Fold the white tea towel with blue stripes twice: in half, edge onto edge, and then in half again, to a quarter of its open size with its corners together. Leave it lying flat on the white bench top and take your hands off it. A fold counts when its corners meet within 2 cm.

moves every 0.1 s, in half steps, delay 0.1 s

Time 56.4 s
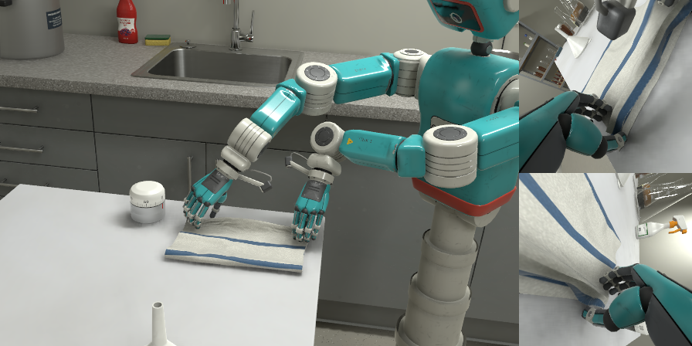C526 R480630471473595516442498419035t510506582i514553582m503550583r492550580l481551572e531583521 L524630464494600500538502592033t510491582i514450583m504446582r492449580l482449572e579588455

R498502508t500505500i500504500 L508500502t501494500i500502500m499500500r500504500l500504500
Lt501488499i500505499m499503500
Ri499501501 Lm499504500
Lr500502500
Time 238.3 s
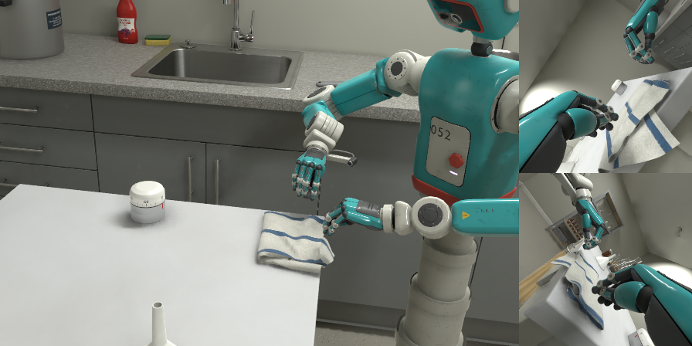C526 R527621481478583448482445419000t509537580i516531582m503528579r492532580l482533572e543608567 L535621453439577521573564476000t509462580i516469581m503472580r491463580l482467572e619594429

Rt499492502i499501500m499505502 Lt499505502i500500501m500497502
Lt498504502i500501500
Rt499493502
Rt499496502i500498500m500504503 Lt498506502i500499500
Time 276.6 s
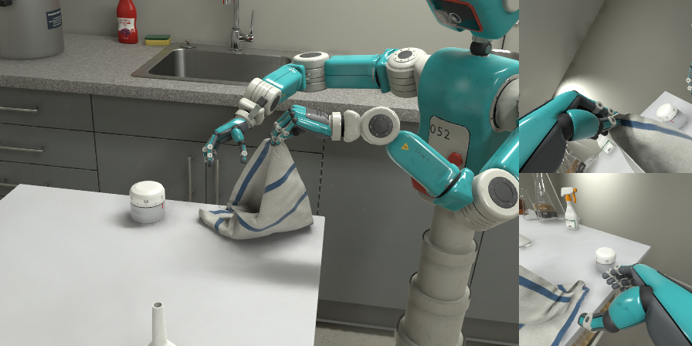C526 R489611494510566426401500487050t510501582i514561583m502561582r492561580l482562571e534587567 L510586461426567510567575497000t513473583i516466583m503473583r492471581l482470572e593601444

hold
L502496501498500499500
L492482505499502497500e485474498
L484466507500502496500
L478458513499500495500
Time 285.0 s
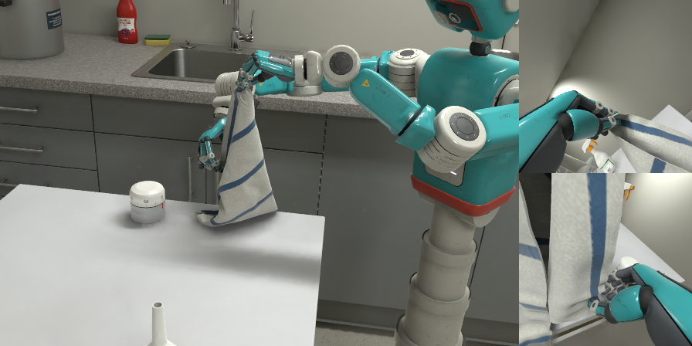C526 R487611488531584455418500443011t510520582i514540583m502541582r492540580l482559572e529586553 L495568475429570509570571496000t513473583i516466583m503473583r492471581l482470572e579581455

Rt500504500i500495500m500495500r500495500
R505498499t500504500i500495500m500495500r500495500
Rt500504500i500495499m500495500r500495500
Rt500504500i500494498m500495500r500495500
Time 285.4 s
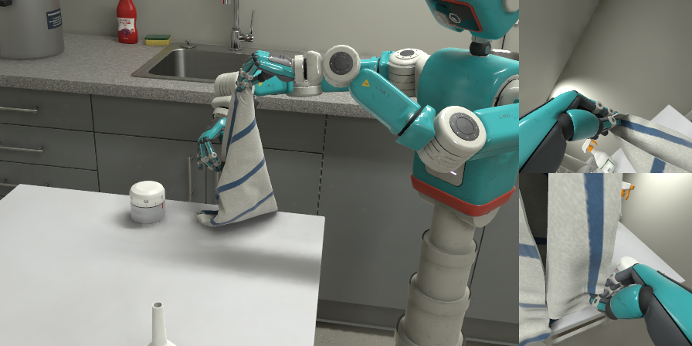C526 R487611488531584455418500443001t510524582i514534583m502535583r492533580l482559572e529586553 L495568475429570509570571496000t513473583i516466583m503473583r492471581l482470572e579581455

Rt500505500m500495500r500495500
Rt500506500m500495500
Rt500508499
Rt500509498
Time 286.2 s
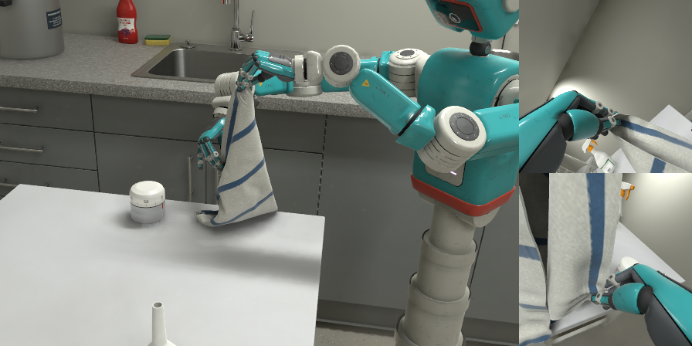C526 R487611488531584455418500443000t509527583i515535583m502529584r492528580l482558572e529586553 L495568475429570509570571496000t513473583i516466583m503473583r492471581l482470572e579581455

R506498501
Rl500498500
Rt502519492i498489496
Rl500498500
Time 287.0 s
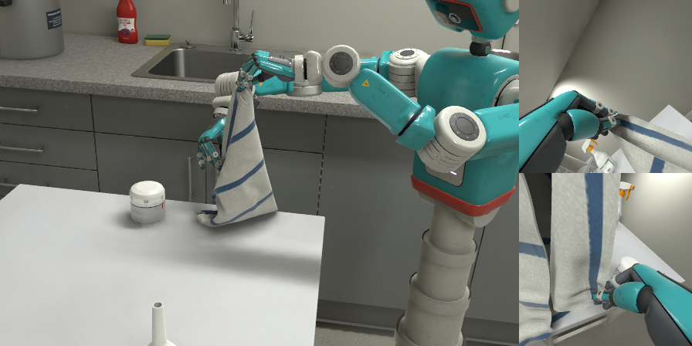C526 R487611488531584455418500443000t510528583i511536584m504527583r492528580l482554572e529586553 L495568475429570509570571496000t513473583i516466583m503473583r492471581l482470572e579581455

hold
Rl500498500
hold
hold
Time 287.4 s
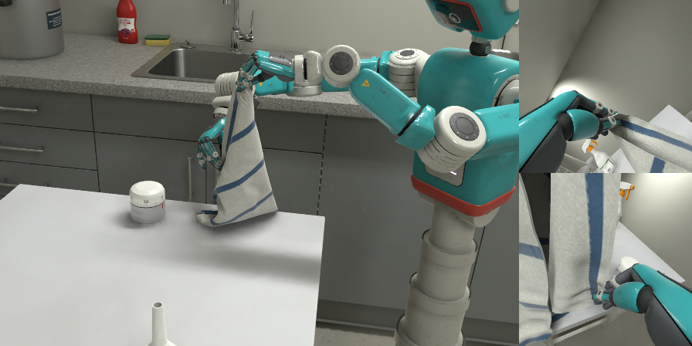C526 R487611488531584455418500443000t510528583i511536584m504527583r492528580l482552572e529586553 L495568475429570509570571496000t513473583i516466583m503473583r492471581l482470572e579581455

Rl500498500
hold
hold
Rl500499500
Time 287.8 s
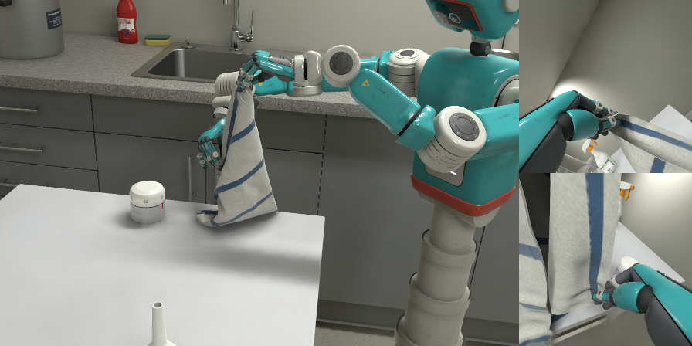C526 R487611488531584455418500443000t510528583i511536584m504527583r492528580l482550572e529586553 L495568475429570509570571496000t513473583i516466583m503473583r492471581l482470572e579581455

Rl500499500
hold
Rl500499500
R502490501501500505500l500499500 L513494501
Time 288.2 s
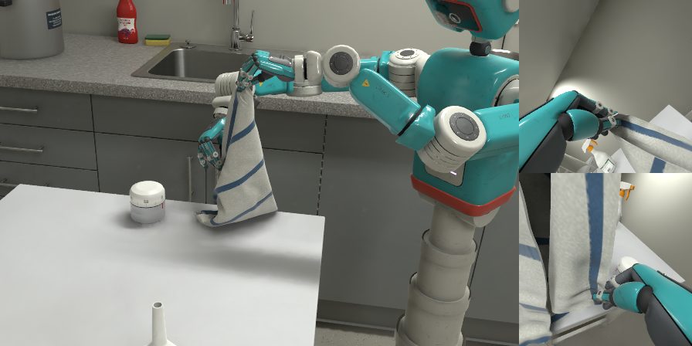C526 R487611488531584455418500443000t510528583i511536584m504527583r492528580l482549572e529586553 L495568475429570509570571496000t513473583i516466583m503473583r492471581l482470572e579581455

R496474500503502511500 L527486502503500502500e510496483
R489458498503502518500l500499500 L538480502506500501500e515492474
R488450497504502521500 L546478501509502501500
R489446498505502524500l500499500 L546478504509502501500
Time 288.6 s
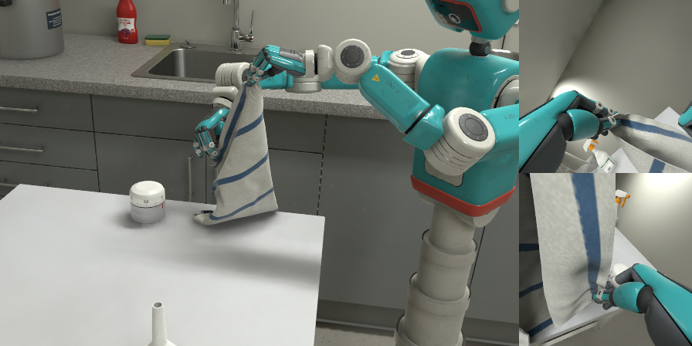C526 R484604488520588457417492444000t510528583i511536584m504527583r492528580l481548572e528583552 L502565476429569512569572498000t513473583i516466583m503473583r492471581l482470572e581580450

R494444499504502525500 L545480506509500501500
R496444500502502524500 L545482506508500502500
R500444500502500524500l500499500 L544484505506502501500
R504444498502498524500 L542486504506502501500
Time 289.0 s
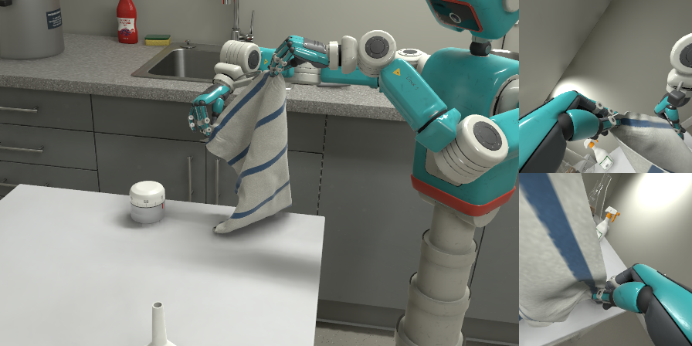C526 R482592488504591459420478445000t510528583i511536584m504527583r492528580l481547572e528579553 L510561477428567517569573502000t513473583i516466583m503473583r492471581l482470572e584582446

R505442499501498522500 L539486505506502501500
R505442499499498521500l500499500 L537488504507502500500
R505444499498496522500 L536490505507502500500
R505444499500494523500 L535490504504500500500
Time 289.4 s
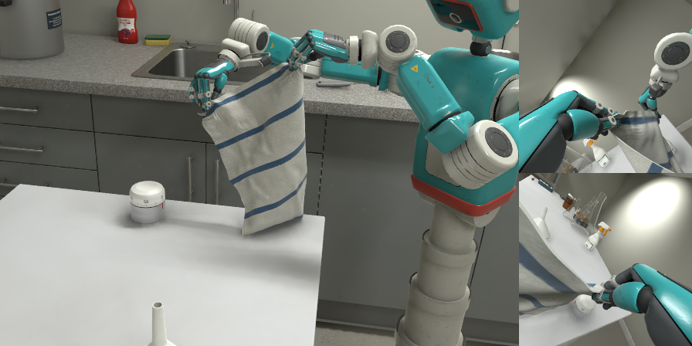C526 R481580488490591459425466443000t510528583i511536584m504527583r492528580l481546572e528575553 L518559478428566521568573504000t513473583i516466583m503473583r492471581l482470572e587582444

R505444499500494523500l501499500 L535490504504500500500
R507444500497496524500 L533490503506500501500
R507444500497496524500 L532492505506500501500
R509444501496494526500 L530494504505500499500
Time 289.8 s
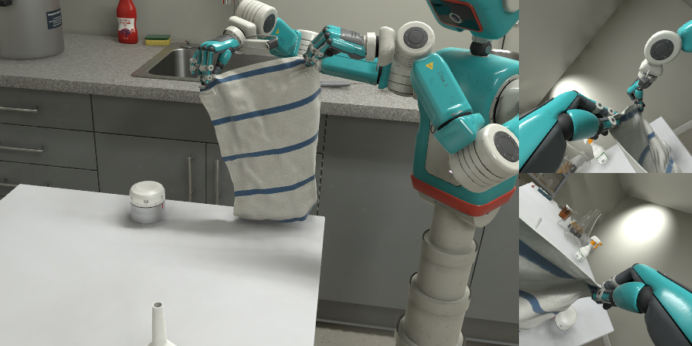C526 R481568487476587457435453441000t510528583i511536584m504527583r492528580l482545572e529572552 L524557479428565523568573507000t513473583i516466583m503473583r492471581l482470572e589583442

R512444500495492527500 L528494503505500499500
R514448499496492526500 L526496504505500499500
R513456498497494521500 L523496504504500500500
R510470499498496515500 L517496503
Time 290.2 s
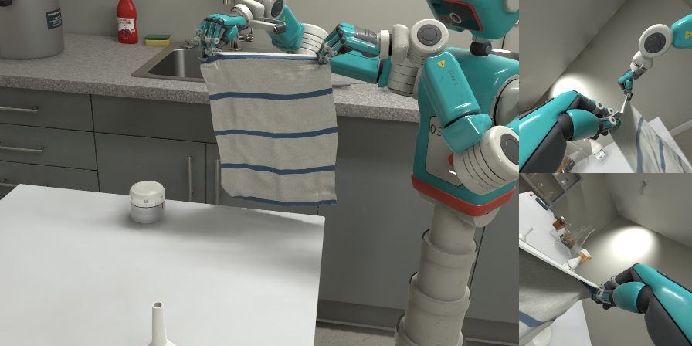C526 R483557487463580453447441439000t510528583i511536583m504527583r492528580l482545572e529569553 L529556480428565526569572510000t513472583i516466583m503473583r492471581l482470572e590583441

R507486500499498509500
R504496500 L505498499501500498500
hold
hold
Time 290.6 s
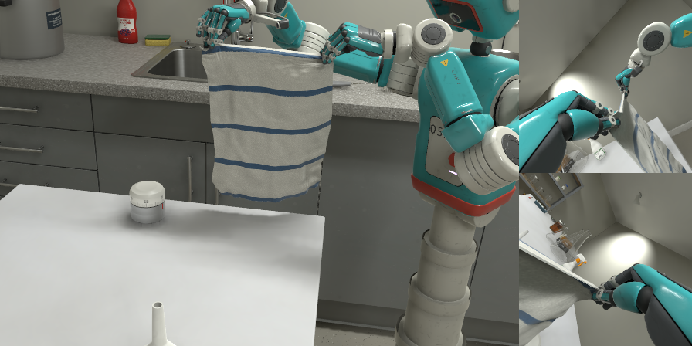C526 R483556487460579453450438439000t510528583i511536583m504527583r492528580l482545572e529569553 L529556480429565526569572511000t513472583i517466583m503473583r492471581l482470572e590583441

hold
hold
hold
hold
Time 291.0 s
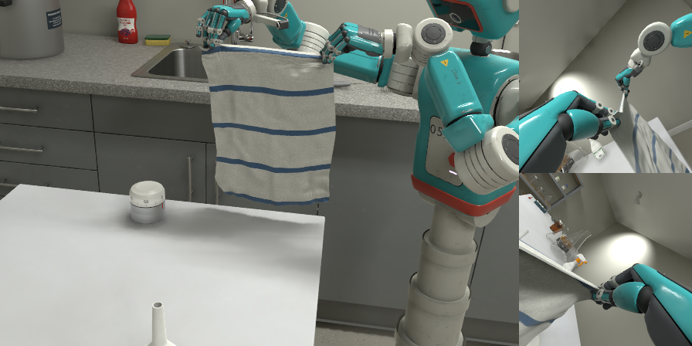C526 R483556487460579453450438439000t510528583i511536583m504527583r492528580l482545572e529569553 L529556480429565526569572511000t513472583i517466583m503473583r492471581l482470572e590583441

hold
hold
hold
hold
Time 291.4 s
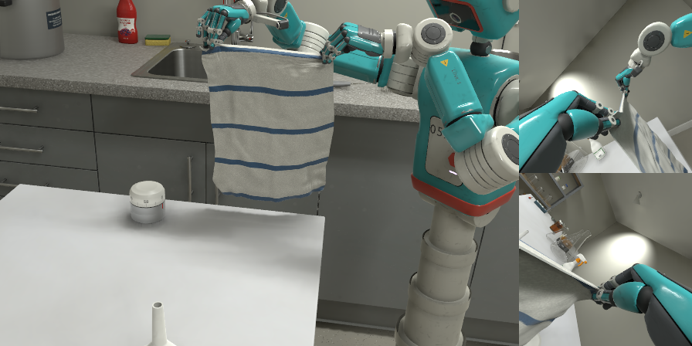C526 R483556487460579453450438439000t510528583i511536583m504527583r492528580l482545572e529569553 L529556480429565526569572511000t513472583i517466583m503473583r492471581l482470572e590583441

hold
hold
hold
hold
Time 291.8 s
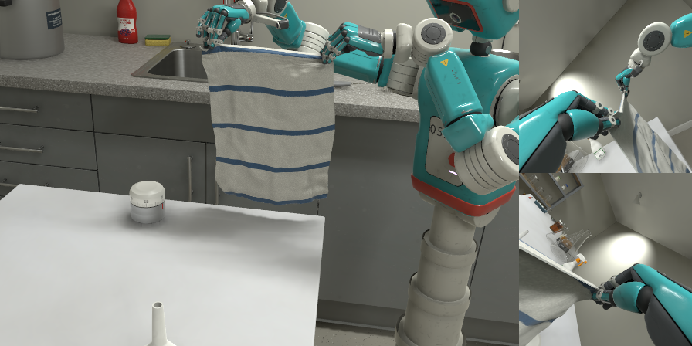C526 R483556487460579453450438439000t510528583i511536583m504527583r492528580l482545572e529569553 L529556480429565526569572511000t513472583i517466583m503473583r492471581l482470572e590583441

hold
hold
hold
hold
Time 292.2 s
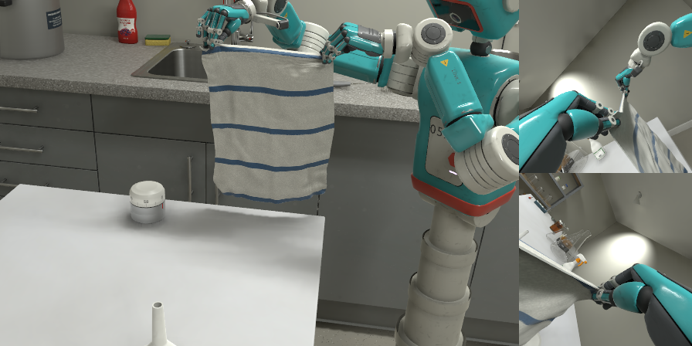C526 R483556487460579453450438439000t510528583i511536583m504527583r492528580l482545572e529569553 L529556480429565526569572511000t513472583i517466583m503473583r492471581l482470572e590583441

hold
hold
hold
hold
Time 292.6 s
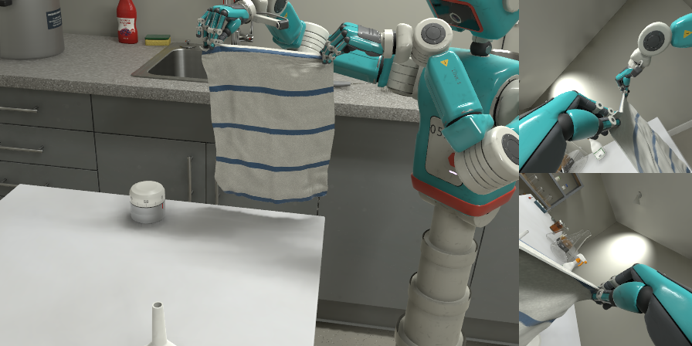C526 R483556487460579453450438439000t510528583i511536583m504527583r492528580l482545572e529569553 L529556480429565526569572511000t513472583i517466583m503473583r492471581l482470572e590583441

hold
hold
hold
hold
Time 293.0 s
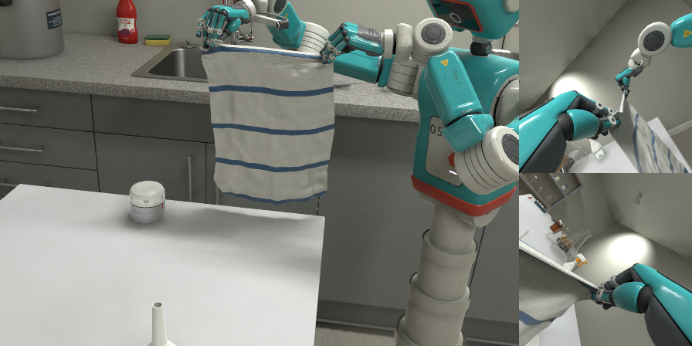C526 R483556487460579453450438439000t510528583i511536583m504527583r492528580l482545572e529569553 L529556480429565526569572511000t513472583i517466583m503473583r492471581l482470572e590583441

hold
hold
hold
hold
hold
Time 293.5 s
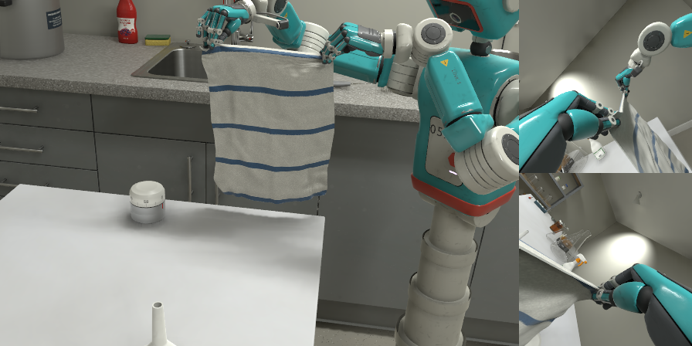C526 R483556487460579453450438439000t510528583i511536583m504527583r492528580l482545572e529569553 L529556480429565526569572511000t513472583i517466583m503473583r492471581l482470572e590583441

hold
hold
R501512482 L503512483
R501528463498498499500 L500528468502502501500
R499540451 L497540454
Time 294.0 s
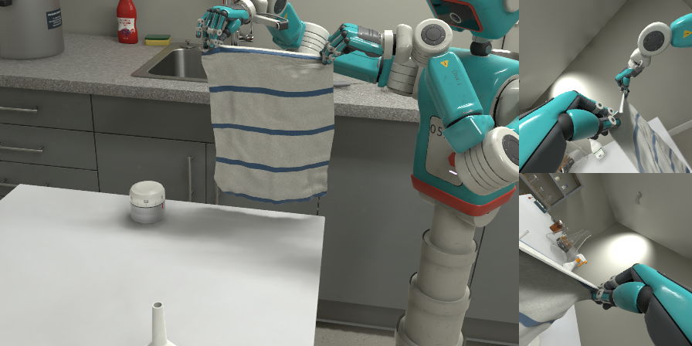C526 R483558485461579453450438439000t510528583i511536583m504527583r492528580l482545572e528570551 L529558478429565526569572511000t513472583i517466583m503473583r492471581l482470572e592586439

R498546448 L496544449
R498550448 L496548449e540532480
R498552448 L497550450
R499552451 L498552452497500501500
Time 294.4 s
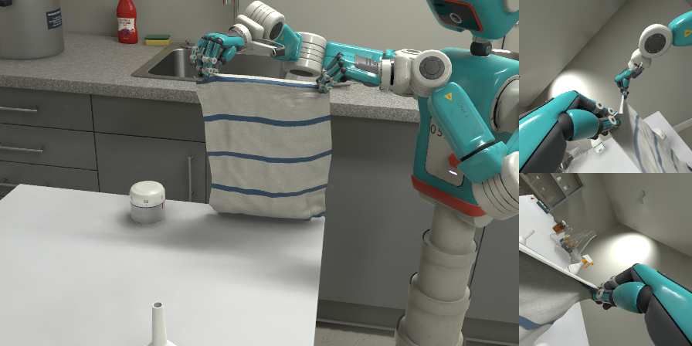C526 R482566475461579452450438439000t510528583i511536583m504527583r492528580l482545572e527573546 L527566468429564527569572511000t513472583i516466583m503473583r492471581l482470572e598591436

R498554452 L498556452495500501500
R499558455 L499558455495500501500
R499560458 L498558457496500500500
R499560462 L497560461496500500500
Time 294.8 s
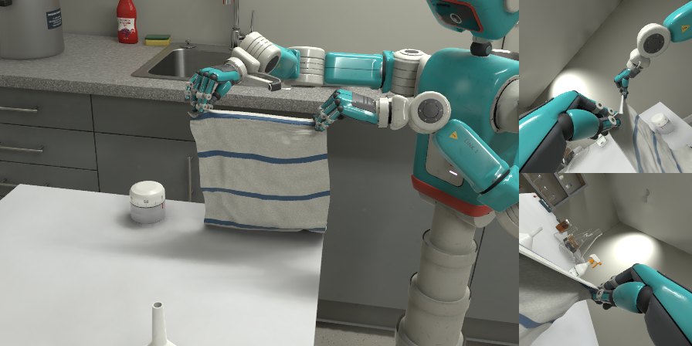C526 R480580463461579452450438439000t510528583i511536583m504527583r492528580l482545572e527579536 L526580457428565525568573508000t513472583i516466583m503473583r492471581l482470572e608599434

R500560465 L500562465
R500554472 L500554472497500501500
R502542480 L501542479
R503524490 L502522489
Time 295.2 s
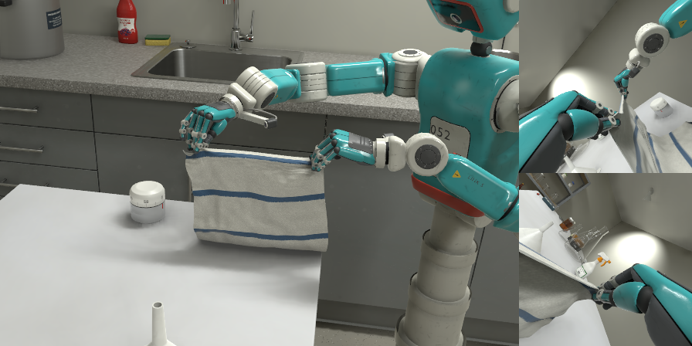C526 R479592456461579452451438439000t510528583i511536583m504527583r492528580l482545572e529584530 L525592449428565524568573507000t513472583i516466583m503473583r492471581l482470572e612602433

L503508499
hold
hold
hold
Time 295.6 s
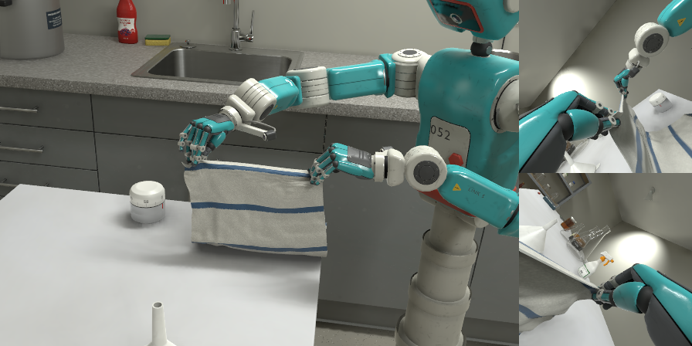C526 R479594455461579452451438439000t510528583i511536583m504527583r492528580l482545572e529585529 L525594448428565524568573507000t513472583i516466583m503473583r492471581l482470572e612602433

hold
hold
R509518508 L508516507497500501500
R513536513501500498500 L512534512496500500500
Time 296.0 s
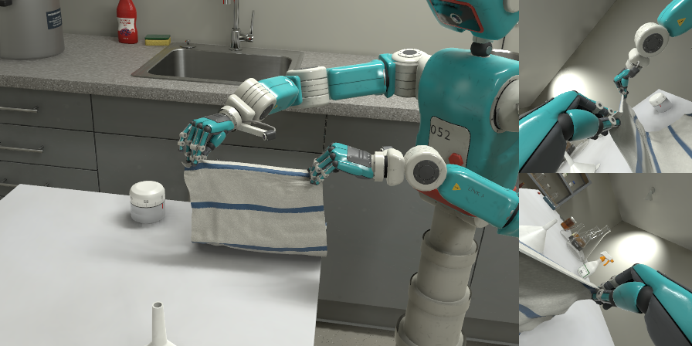C526 R479595455461579452451438439000t510528583i511536583m504527583r492528580l482545572e529586530 L525595448428565524568573506000t513472583i516466583m503473583r492471581l482470572e613603434

R516546516 L513546517494500499500
R519548518 L513548522492500498500
R520548521500502500500 L514548524491500499500
R518548525 L514546524491500499500
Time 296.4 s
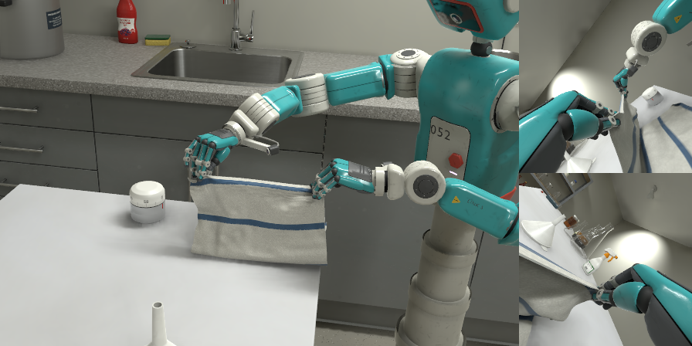C526 R481603458462579452450439439000t510528583i511536583m504527583r492528580l482545572e529591533 L527603451429567521569573503000t513472583i516466583m503473583r492471581l482470572e615607436

R517546526 L514544527491500499500
R515544530 L512544530490500497500
R515542534 L512542535490500497500
R514540536 L511538537491500499500
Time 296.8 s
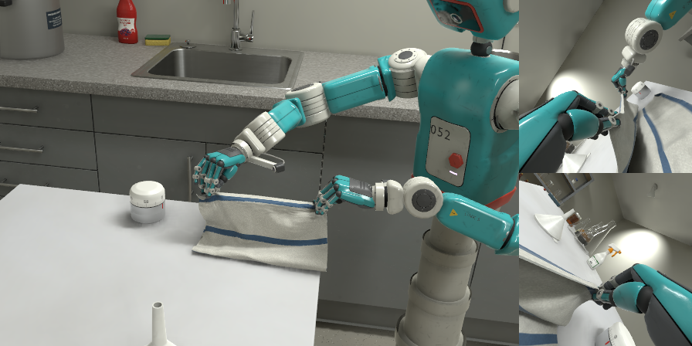C526 R484613463461579453449439439000t510528583i511536583m504527583r492528580l482545572e530598539 L529613456429569516569572498000t513472583i516466583m503473583r492471581l482470572e617614440

R512534535 L511532537491500499500
R511526532e513524522 L508526533492500498500
R508514518e508516510 L507516520
Re503506499
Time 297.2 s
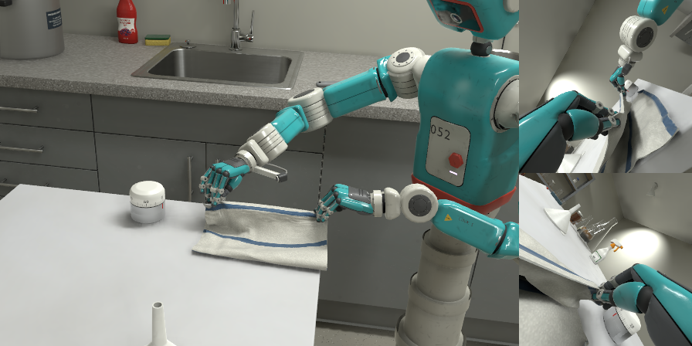C526 R486621470461579453450439439000t510528583i511536583m504527583r492528580l482545572e533603546 L531621464430570512570571494000t513472583i516466583m503473583r492471581l482470572e619620446

hold
R504500500
hold
R503498502
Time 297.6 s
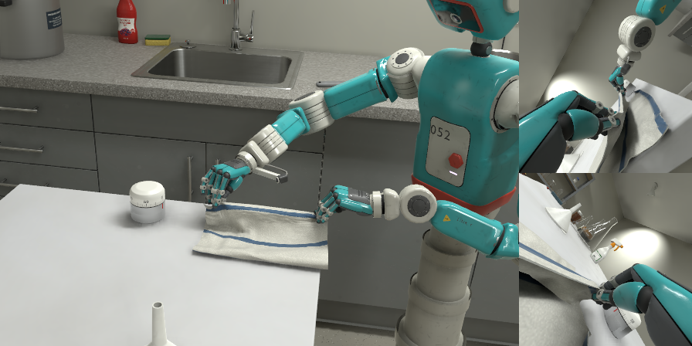C526 R486622471461579453449439439000t510528583i511536583m504527583r492528580l482545572e533604546 L531622464430571511571571494000t513472583i516466583m503473583r492471581l482470572e619621447

hold
hold
L500498500
R502498501
hold
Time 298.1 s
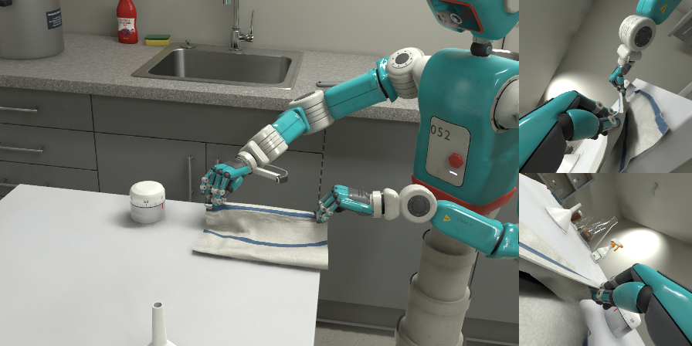C526 R486622471461579453449439439000t510528583i511536583m504527583r492528580l482545572e533604547 L531622464430571511571571494000t513472583i516466583m503473583r492471581l482470572e619621447

hold
hold
R513504498497498494500 L506502501
R523510497492498486500 L511502502
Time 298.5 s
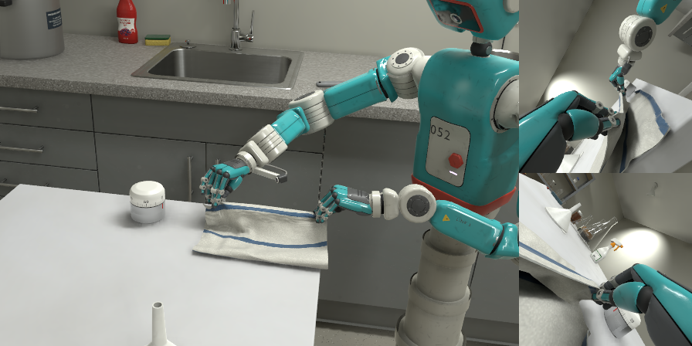C526 R486622471463579452449439439000t510528583i511536583m504527583r492528580l482545572e533604547 L531622464430571511571571494000t513472583i516466583m503473583r492471581l482470572e619621447

R526516499490500485500e513522498 L512502503
R522520502490500485500e513522498 L511504502
R517520507494500487500e511516502 L510504503
R511516513497500494500e509512505 L507504504
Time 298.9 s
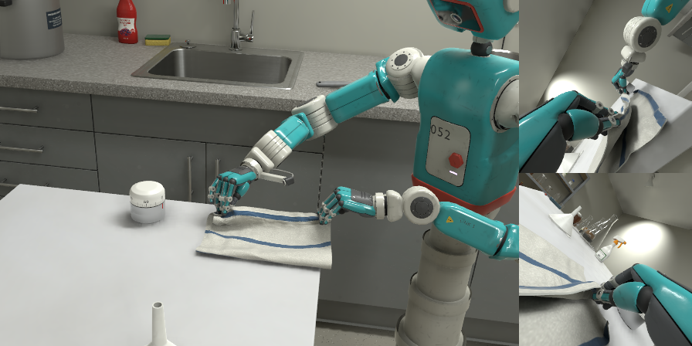C526 R490626471471580447443441443000t510528583i511536583m504527583r492528580l482545572e535607547 L532623465430571511570571494000t513472583i516466583m503473583r492471581l482470572e620621447

R508514510e508510502 L505502503
R504510505e505508496 L503502502
hold
hold
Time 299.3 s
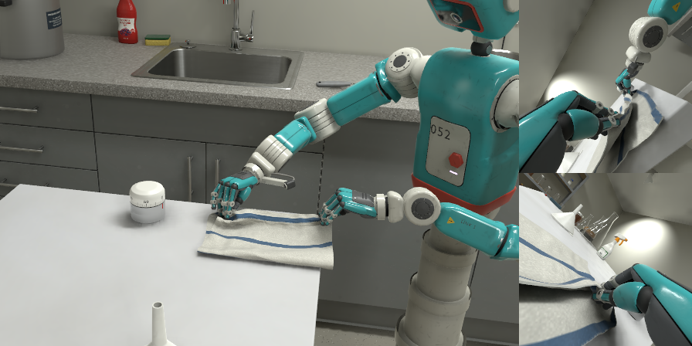C526 R491629472472580446442442443000t510528583i511536583m504527583r492528580l482545572e537610548 L533623465430571511571571494000t513472583i516466583m503473583r492471581l482470572e621622447

R504498500
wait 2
R496498502 L502500504
R490500506 L501500505
R488500509 L499502509499502502500
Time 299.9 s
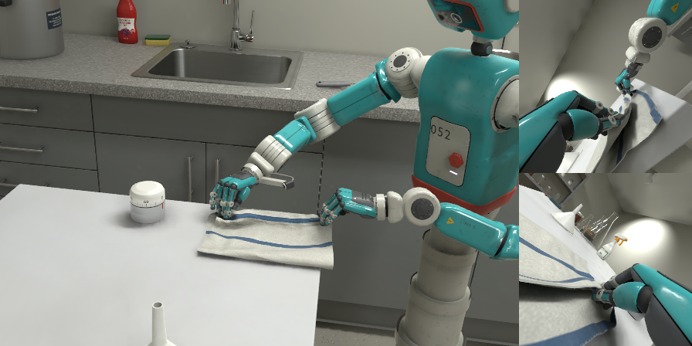C526 R490629472472580446442442443000t510528583i511536583m504527583r492528580l482545572e537610548 L533623465430571511571571494000t513472583i516466583m503473583r492471581l482470572e621622448

R488498512 L498502511
R486498515 L497504512500500500500
R486498520 L496506514
R488498521 L495506513
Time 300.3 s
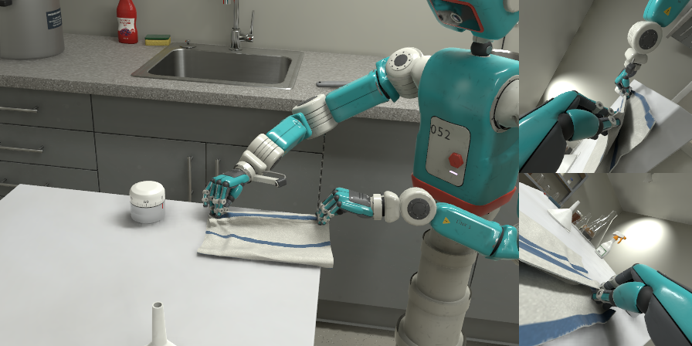C526 R486629476472580446442442443000t510528583i511536583m504527583r492528580l482545572e535607550 L531625468430571511570571493000t513472583i516466583m503473583r492471581l482470572e619623450

R491498520 L495504513
R496500511 L499502509
R501498505 L502500504
R504498500
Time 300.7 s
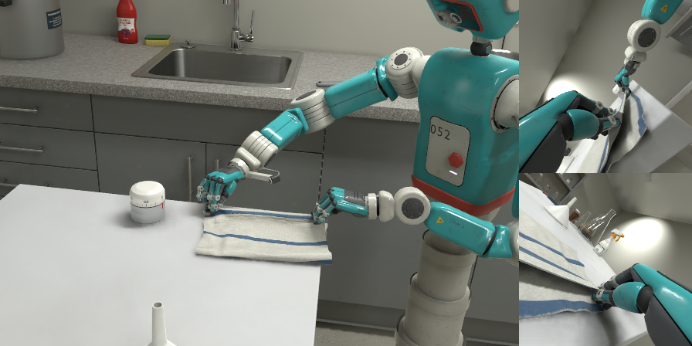C526 R484629478472580446442442443000t510528583i511536583m504527582r492528580l482545572e535605551 L530625470430571511570571493000t513472583i517466583m503473583r492471581l482470572e618624452

hold
hold
R504500500 L502504504
R506502501 L502508508497500501500
R506502501 L505508512494500499500
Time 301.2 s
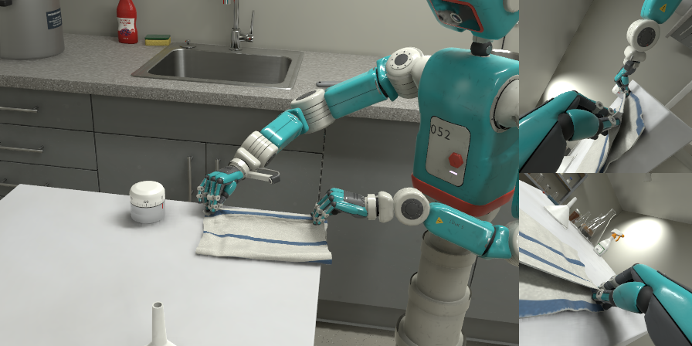C526 R484629478472580446442442443000t510528583i511536583m504527583r492528580l482545572e535605551 L530627470430571511570571493000t513472583i517466583m503473583r492471581l482470572e618625452

R504502500 L505506512495500497500
L503506511
L503506506
L504502505
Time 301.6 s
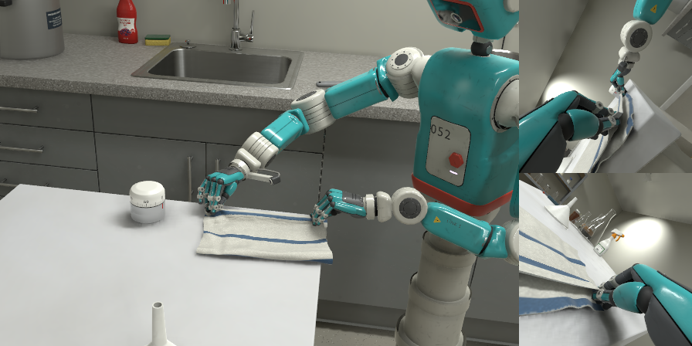C526 R485629478472580446442442443000t510528583i511536583m504527582r492528580l482545572e535605551 L530628472431572509571570491000t513472583i517466583m503473583r492471581l482470572e618626454

L503500502
hold
hold
R504494500501500498500r500501500 L503494502i496511495
R504488500t501513495i502493497m499501499r499505500 L503492502498500499500t498488495i497507497m500498499r499496500l498495501
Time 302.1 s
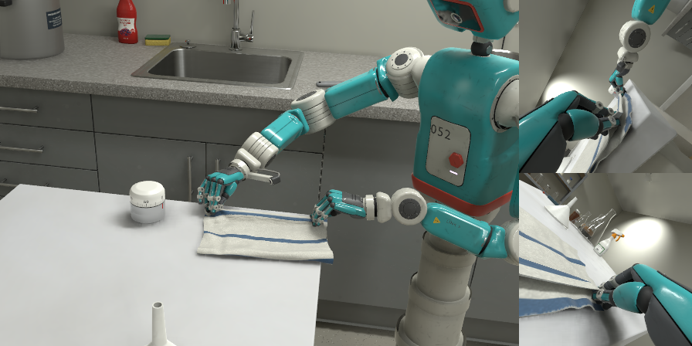C526 R485629478472580446442442443000t510528583i511536583m504527582r492528580l482545572e535605551 L530628473431572509571570491000t513472583i517466583m503473583r492471581l482470572e618626454

R504488500t500499498i502501499m499510500r499512501l500501500 L503490502t497501499i497498500m499489501r499491501l498489501
R504490500t499490499i502508500m500515501r499516501l500502500 L503492502t497510499i497490500m499485501r499487501l499486500
R503492502t499489499i501512500m499516501r500512500l500501500 L504494500t498512499i498490499m499484501r500488500
R504494505i501512498m499514500 L507496500t498511500m500488500r501491499
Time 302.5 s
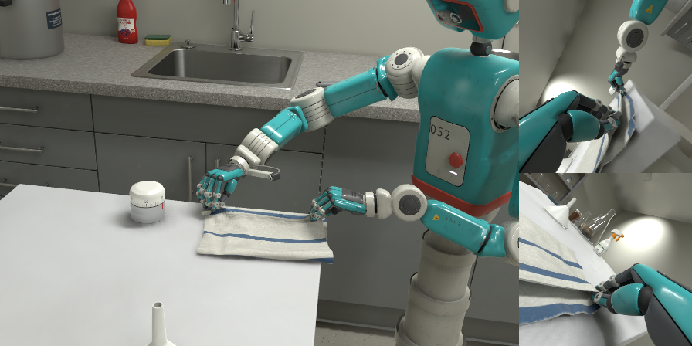C526 R484628478473580447441442443001t510525582i513538584m503534582r491538581l482546572e534604552 L530627473431572509572569491001t511474582i515462583m503464583r491463581l481461573e618626454

R504496509t500496500i501506497m499509500r501503499 L512496500t499505500i499497500m500495500r501496499l501496499
R502498515i500500499m500502500 L519498500t500501500m500499500
R502498520i500497501 L525500496m500501500
R505498524m500498500 L530498497m500501500
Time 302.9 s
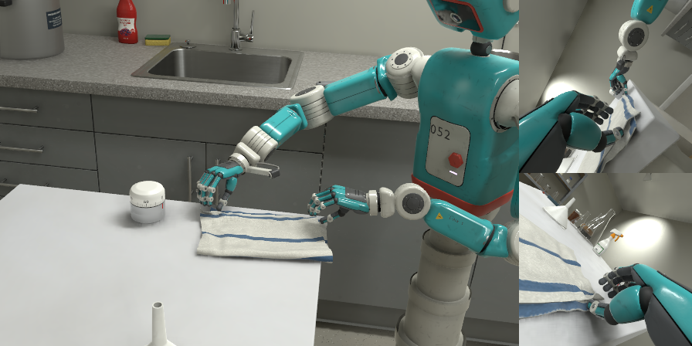C526 R484627481473580447441442443021t510516582i514547582m502547582r492545580l482547572e534603554 L533627473431572509572569491019t510483582i513455583m502454583r492455580l482454572e621626454

R506496525 L532498493
R507492527 L534498490
R514478524505504496500 L534494483i501500500
R520466521511506490500 L531492472
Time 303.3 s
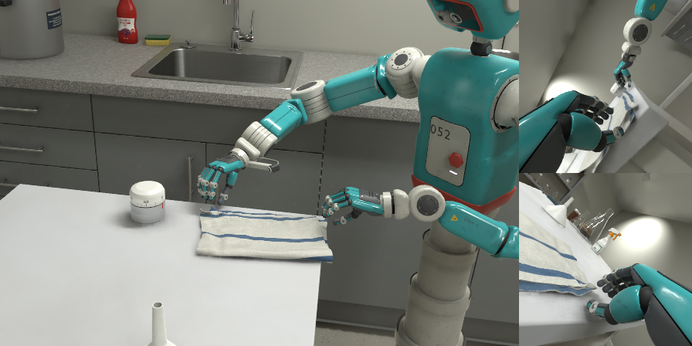C526 R485626486473580447441443443019t510516582i514545583m502545582r492545580l482547572e535601560 L539626471431572509572569490018t510483582i513455583m503455583r492455580l482453572e627625451

R527456514516510484500 L525490457
R530452508519512483500 L520488454
R523468504513508489500 L512492468
R511486502
